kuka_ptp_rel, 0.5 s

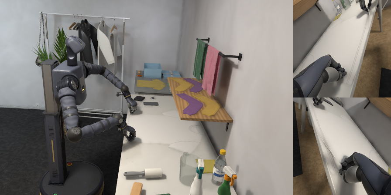R joints 24 48 -44 112 46 -57 6, 479 -195 120, 1 0 -100, 77 64 1, 0, tips 16 51 120, 21 59 125, 4 48 121, -12 52 122, -28 53 109. L joints 48 70 -77 107 70 -31 -1, 474 259 127, 0 0 -100, -77 64 0, 0, tips 13 -51 123, 21 -50 126, 3 -47 125, -12 -48 122, -28 -50 110. Torso joints 690. Base. Camera 554 -1776 1042, 2 94 -35, 100 0 6

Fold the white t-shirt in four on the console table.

R: SET_thumb({thumb_x -0.1, thumb_y 1.4, thumb_z -0.7})
L: PTP_REL {A1 -0.03, A2 0.55, A3 0.12, A4 0.29, A5 0.57, A6 0.04, A7 -0.50}
L: GRIP(12.7)
L: SET_thumb({thumb_x -2.5, thumb_y 41.4, thumb_z 11.0})
L: SET_index({index_x 2.4, index_y -28.8, index_z 6.6})
L: SET_middle({middle_x -1.7, middle_y -23.1, middle_z 4.2})
L: SET_ring({ring_x 0.0, ring_y -15.6, ring_z -0.1})
L: SET_little({little_x -0.3, little_y -12.4, little_z -1.0})
